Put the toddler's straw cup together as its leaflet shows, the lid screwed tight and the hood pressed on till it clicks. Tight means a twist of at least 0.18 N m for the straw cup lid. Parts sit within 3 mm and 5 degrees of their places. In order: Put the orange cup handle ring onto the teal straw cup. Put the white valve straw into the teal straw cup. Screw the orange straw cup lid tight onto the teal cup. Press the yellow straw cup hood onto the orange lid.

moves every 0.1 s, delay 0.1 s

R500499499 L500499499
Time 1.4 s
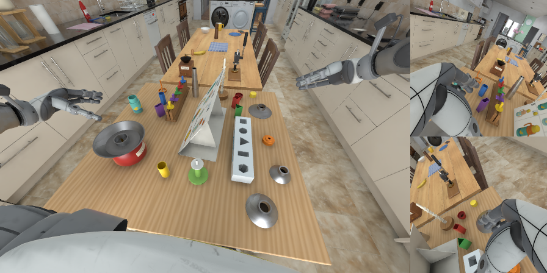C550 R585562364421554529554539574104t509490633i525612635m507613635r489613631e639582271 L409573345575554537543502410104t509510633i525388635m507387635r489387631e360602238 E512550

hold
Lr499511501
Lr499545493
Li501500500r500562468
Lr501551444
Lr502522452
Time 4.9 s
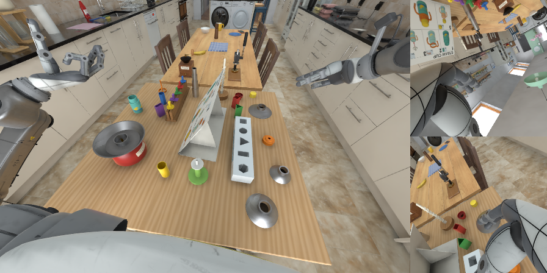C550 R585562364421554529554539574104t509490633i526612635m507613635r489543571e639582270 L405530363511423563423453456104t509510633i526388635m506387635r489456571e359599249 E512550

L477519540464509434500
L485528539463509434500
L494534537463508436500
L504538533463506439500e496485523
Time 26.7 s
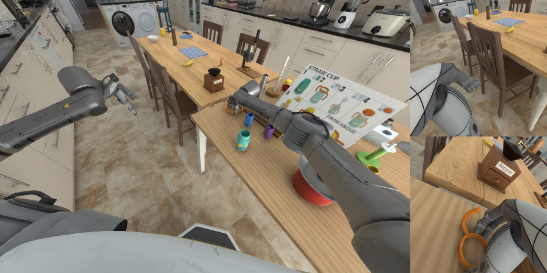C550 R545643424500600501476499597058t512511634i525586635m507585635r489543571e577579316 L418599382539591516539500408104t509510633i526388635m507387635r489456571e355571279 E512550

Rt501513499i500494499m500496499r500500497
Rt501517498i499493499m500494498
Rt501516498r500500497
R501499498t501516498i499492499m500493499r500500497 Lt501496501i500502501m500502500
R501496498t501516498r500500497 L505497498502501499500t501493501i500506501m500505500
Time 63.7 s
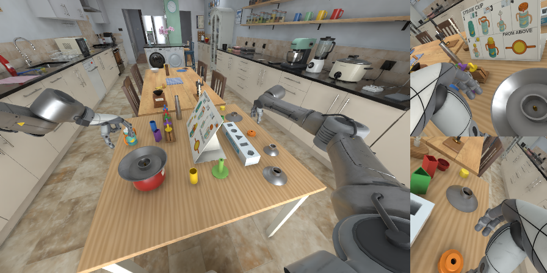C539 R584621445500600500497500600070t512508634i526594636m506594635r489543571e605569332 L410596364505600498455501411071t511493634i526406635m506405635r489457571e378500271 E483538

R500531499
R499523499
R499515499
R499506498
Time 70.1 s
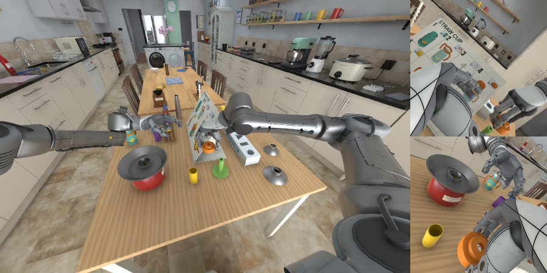C539 R499603363500600500407501537052t513515634i526583636m507584635r489547561e604563334 L464589375585526454452500412074t511494634i526404635m506404635r489457571e386548298 E483538

R455490503501490501500t501519497
R467492502501493501500t501518497
R480494501500496501500t501518497
R491496500501498501500t501519497
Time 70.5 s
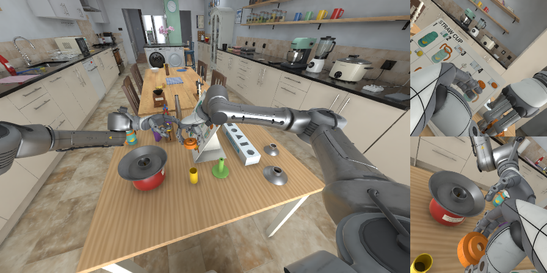C539 R482599365501600499403501525052t513515634i526583636m507584635r489547561e591563341 L465589375585526454452500412074t511494634i526404635m506404635r489457571e386548297 E483538

Rt501519498
Rt501519498
Rt501519498
Rt501519497
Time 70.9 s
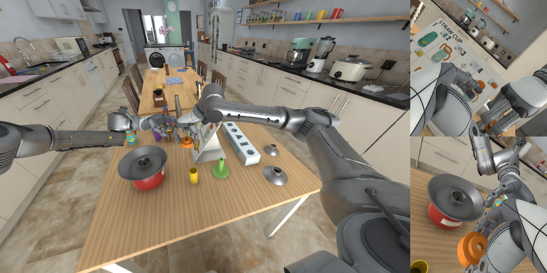C539 R480599365500600500403500524052t513515634i526583636m507584635r489547561e590563341 L465589375585526454452500412074t511494634i526404635m506404635r489457571e386548297 E483538

Rt501519497
R500500499t501519497 L500500498
R501500499t500518497
Rt500518497 L499499498
Rt500519497
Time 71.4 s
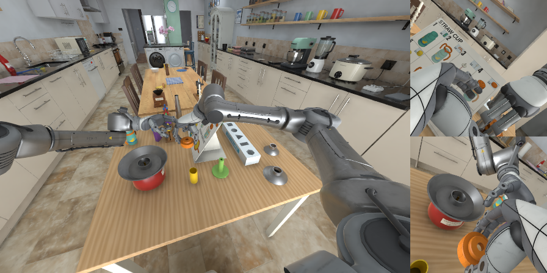C539 R480599365500600500403500524052t513515634i526583636m507584635r489547561e590563341 L464590375585526454452500412074t511494634i526404635m506404635r489457571e386548297 E483538

Rt500519497
Rt500519497
Rt500519497 B500501499
Rt500519497 B498506495
Rt500519497 B496513490
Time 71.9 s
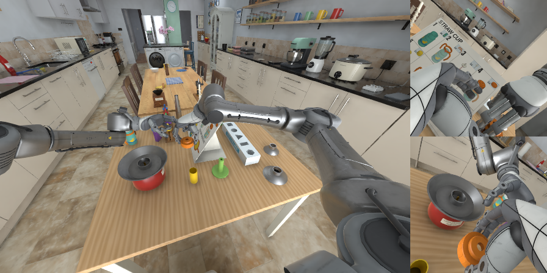C539 R480599365500600500403500524052t513515634i526583636m507584635r489547561e590563340 L464590374585526454452499412074t511494634i526404635m506404635r489457571e385548297 E483538

Rt500519497 B494521484
Rt500519497 B493528479
Rt500518497 B491534474
Rt500518497 B489540470
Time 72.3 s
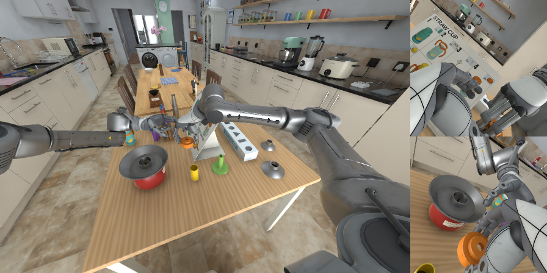C539 R480599365500600500403500524052t513515634i526583636m507584635r489547561e590563341 L464590374585526454452500412074t511494634i526404635m506404635r489457571e385548297 E483538

Rt500519498 B488545465
Rt500519498 B488550461
Rt500519498 B487555458
Rt500519497 B485559455
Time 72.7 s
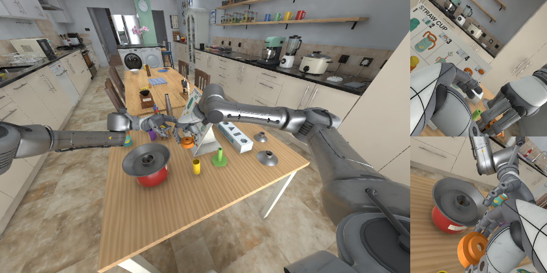C539 R480599365500600500403500524052t513515634i526583636m507584635r489547561e590563341 L464589374585526454452500412074t511494634i526404635m506404635r489457571e385548297 E483538

Rt500519497 B484563452
Rt500519497 B484566450
Rt500519497 B484567448
Rt500519497 B484568448
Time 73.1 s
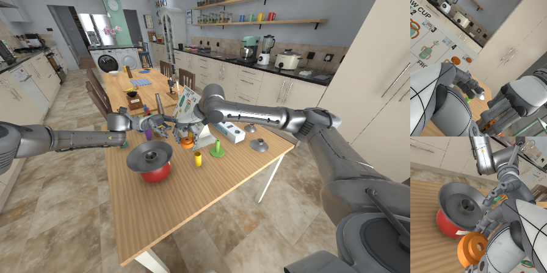C539 R480599365500600500403500524052t513515634i526583636m507584635r489547561e590563341 L464589375585526454452500412074t511494634i526404635m506404635r489457571e386548298 E483538

Rt500518497 B483569448
Rt500518497 B483569447
Rt500519497 B484567448
Rt500519497 B484566450
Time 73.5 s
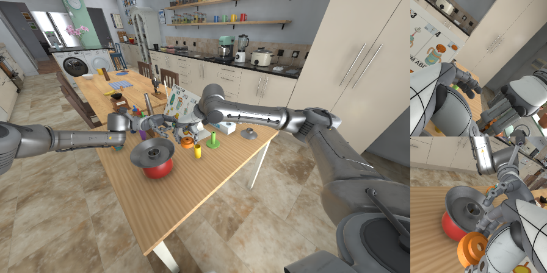C539 R480599365500600500403500524052t513515634i526583636m507584635r489547561e590563341 L464589375585526454452500412074t511494634i526404635m506404635r489457571e386548298 E483538

Rt500519497 B485563452
Rt500519497 B486560454
Rt500519497 B486555458
Rt500518497 B487551461
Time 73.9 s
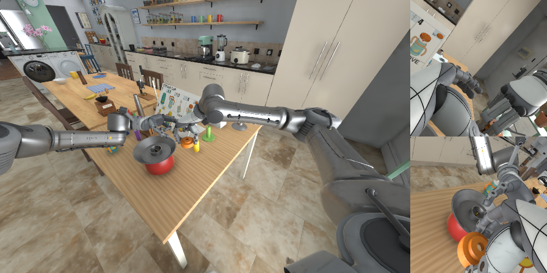C539 R481599365500600500403500524052t513515634i526583636m507584635r489547561e590563341 L464590375585526454452500412074t511494634i526404635m506404635r489457571e386548298 E483538

Rt500518497 B488546465
Rt500519497 B489541469
Rt500519498 B491534473
Rt500519498 B493528478
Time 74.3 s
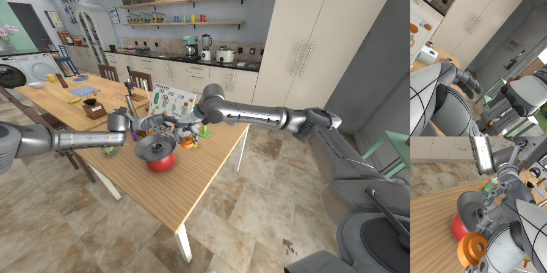C538 R481599365500600500403500524052t513515634i526583636m507584635r489547561e591563341 L464589375585526454452500412074t511494634i526404635m506404635r489457571e386548298 E483538

Rt500519498 B494521484
Rt500519497 B496514489
Rt500519497 B498507495
Rt500519497 B500503498
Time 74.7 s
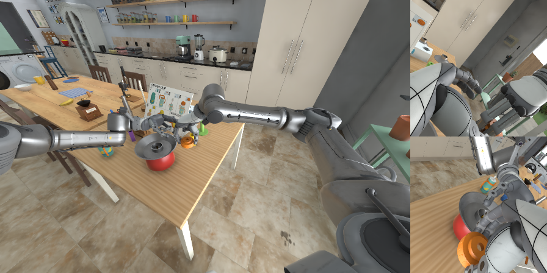C539 R481599365500600500403500524052t513515634i526583636m507584635r489547561e591563341 L464590375585526454452500412074t511494634i526404635m506404635r489457571e386548298 E483538

Rt500518497 B502505498
Rt500518497 B503511497
Rt500519497 B505518495
Rt500519497i500491499 B507524493
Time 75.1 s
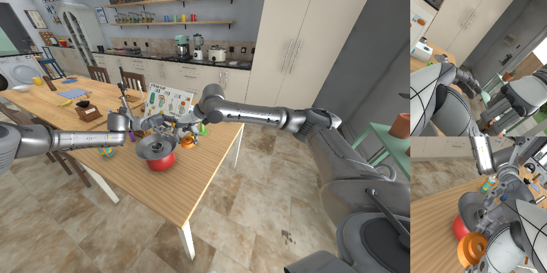C539 R480599365499600500403499524052t513515634i526583636m507584635r489547561e589563341 L464590374585526454452499412074t511494634i526404635m506404635r489457571e385548297 E483538

Rt500519497 B508529491
Rt500518497 B509533490
Rt500518497 B510538488
Rt500518497 B512544486
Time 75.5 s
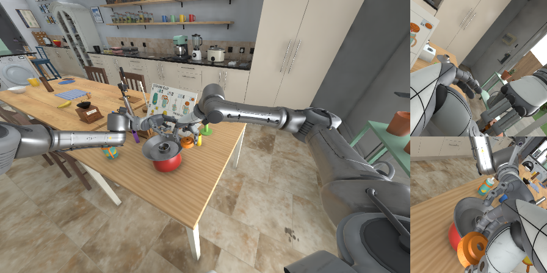C539 R480599365500600500403500524052t513515634i527583636m507584635r489547561e590563341 L464590375585526454452500412074t511494634i526404635m506404635r489457571e385548297 E483538

Rt500519498 B514548485
Rt500519498 B515552485
Rt500519498 B516556483
Rt500519497 B516559482
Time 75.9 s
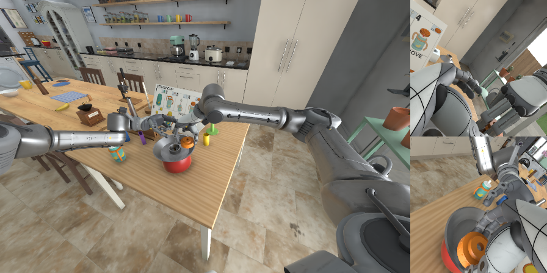C539 R480599365500600500403500524052t513515634i527583636m507584635r489547561e590563341 L464590375585526454452500412074t511494634i526404635m506404635r489457571e386548297 E483538

Rt500519497 B517562481
Rt500519497 B518565480
Rt500518497i498491498 B519567480
Rt500518497 B520568479
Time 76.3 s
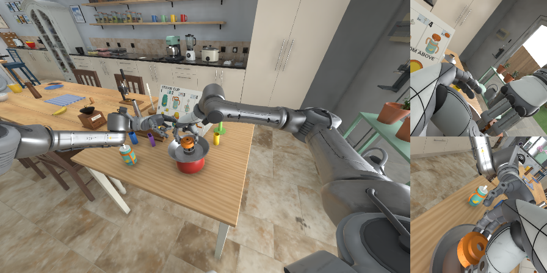C539 R480599365500600500403500524052t513515634i526583636m507584635r489547561e590563341 L464589375585526454452500412074t511494634i526404635m506404635r489457571e386548298 E483538

Rt500519497 B520569479
Rt500519497 B520570479
Rt500519497 B520569479
Rt500519497 B520569478
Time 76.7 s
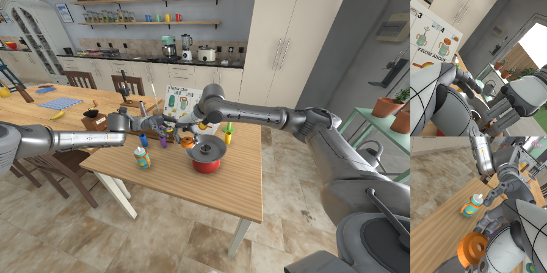C539 R481599365500600500403500524052t513515634i526583635m507584635r489547561e590563341 L464590375585526454452500412074t511494634i526404635m506404635r489457571e386548297 E483538

Rt500519497 B519568479
Rt500519497i499491499 B519567479
Rt500519497 B519565480
Rt500519497 B518563481
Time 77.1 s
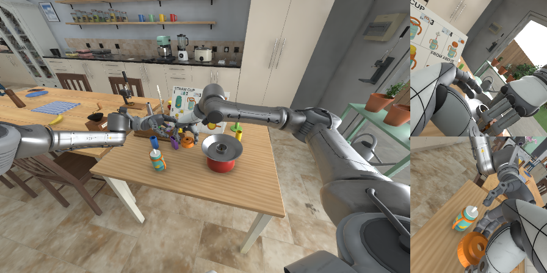C539 R481599365500600500403500524052t513515634i526583635m507584635r489547561e590563341 L464590375585526454452500412074t511494634i526404635m506404635r489457571e386548298 E483538

Rt500518497 B517560482
Rt500518497 B516557483
Rt500519497 B515553484
Rt500519498 B513549485
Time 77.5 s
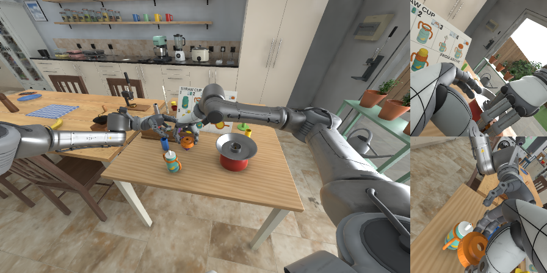C539 R481599365500600500403500524052t513515634i526583635m507584635r489547561e591563341 L464590375585526454452500412074t511494634i526404635m506404635r489457571e386548297 E483538

Rt500519498 B512545486
Rt500519497 B511541487
Rt500519497 B510535489
Rt500519497 B509530491
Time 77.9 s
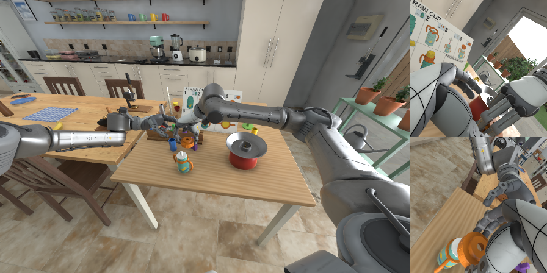C539 R481599365500600500403500524052t513515634i526583635m507584635r489547561e591563341 L464590375585526454452500412074t511494634i526404635m506404635r489457571e386548297 E483538

Rt500518497 B507525493
Rt500518497 B505519494
Rt500519497 B504513496
Rt501519497 B502508498
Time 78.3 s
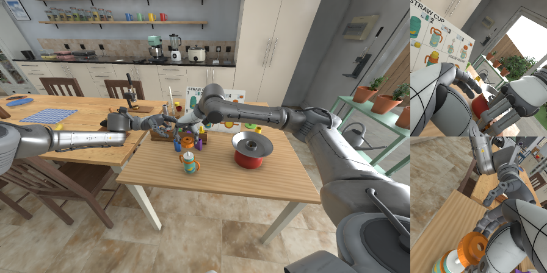C539 R481599365500600500403500524052t513515634i526583635m507584635r489547561e591563341 L464590374585526454452500412074t511494634i526404635m506404635r489457571e386548297 E483538

Rt501519497
Rt501519497
Rt500518498
Rt501518498
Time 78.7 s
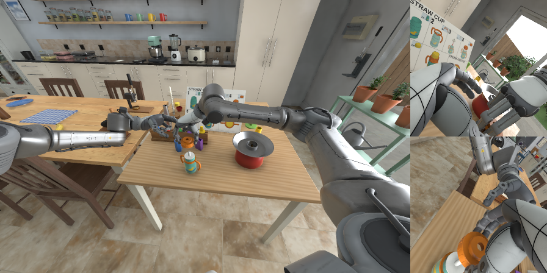C539 R480599365500600500403500524052t513515634i526583635m507584635r489547561e590563341 L464589374585526454452500412074t511494634i526404635m506404635r489457571e386548297 E483538

Rt501519497
Rt501519497
Rt501519497
Rt501519497
Rt501519497
Rt501518497
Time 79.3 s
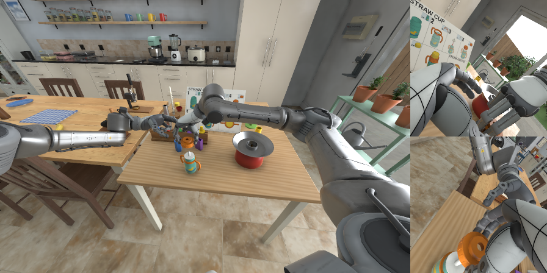C539 R480599365500600500403500524052t513515634i526583635m507584635r489547561e590563341 L464590374585526454452500412074t511494634i526404635m506404635r489457571e386548297 E483538

R500501499t501518497 L500502499
R500506499t501519498 L500509499
R501512499t501519498 L501519498
R502517500t501519498 L502532499
R501518500t501519497 L502543499
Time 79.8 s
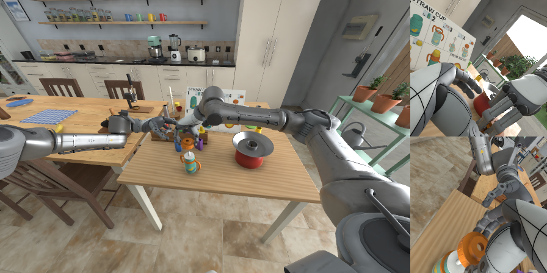C539 R481603365500600500403500524052t513515634i526583635m507584635r489547561e591566340 L464596375585526454452500412074t511494634i526404635m506404635r489457571e387554298 E483538

R501516500t501519497 L501549499
R501511499t501519497 L501550498
Rt501519497 L502547498
R500500498t501518497 L502540498
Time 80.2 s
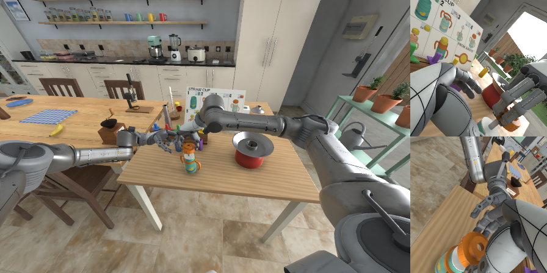C539 R481609366500600500403500524052t513515634i526583635m507584635r489547561e591570339 L465618375585526454452500412074t511494634i526404635m506404635r489457571e393570300 E483538

Rt501518497 L502529499
Rt501519497 L501517499
Rt501519498 L500507499
Rt501519498
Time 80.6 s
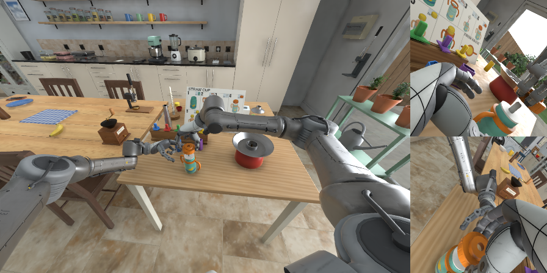C539 R481609366500600500403500524052t513515634i526583635m507584635r489547561e591570339 L465629375585526454452500412074t511494634i526404635m506404635r489457571e397578300 E483538

Rt501519497 L500498498
Rt501519497
Rt501519497
Rt501518497
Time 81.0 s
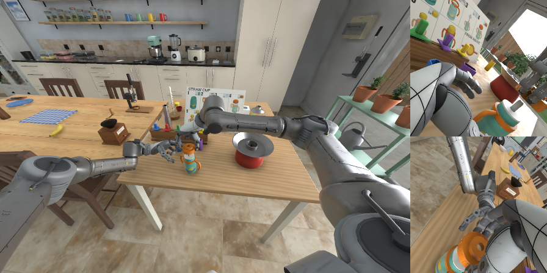C539 R481609366500600500403500524052t513515634i526583635m507584635r489547561e591570339 L465629375585526454452500412074t511494634i526404635m506404635r489457571e397578300 E483538

Rt501518497 Lt499503500i500496501m500498500r500501503
Rt501519497 Lt499509500i499491501m500493500r500501520
Rt501519498 Lt498513499i499490500m500488500r499477550
Rt501519498 Lt498512499i499491499m500487500r498449555
Rt501519498 Li500493499r500437534
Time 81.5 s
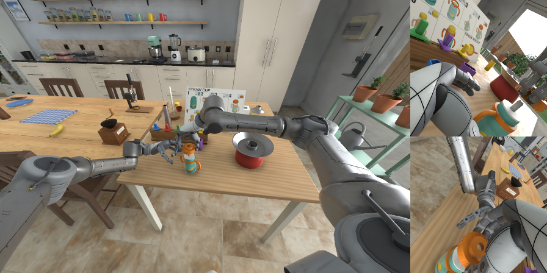C539 R481609366500600500403500524052t513515634i526583635m507584635r489547561e591570339 L465629375585526454452500412099t509507633i525392636m506391636r488435624e397578300 E483538

Rt501519497 Lr501454508
Rt501519497 Lr501478498
Rt501519497 Lr501491498
R500499499500497500500t501525495i499488498m499488497 L501499498t501496501i500501500m500502500r500501499
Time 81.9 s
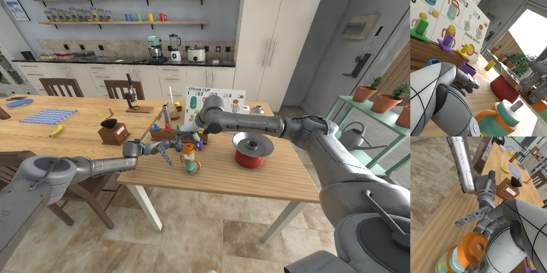C539 R481609366500600500403500524052t513515634i526583635m507584635r489547561e591570339 L465629375585526454452500412104t509510633i525389635m507388635r489388631e397578300 E483538

R500499499500490500500t502530494i499486498m499485496 L503500497t501492501i500505500m500506500r500507500
R500499499500480500500t502530494 L507502495t502490501i500507500m500509500r500510500
R501499499500467499500t502530494i498485498 L511504493t502490500i500505499m500510500r500510500
R500498499500456499500t502530493i498485497 L514506492t501492500i500504498m500510500r500505500e504503501
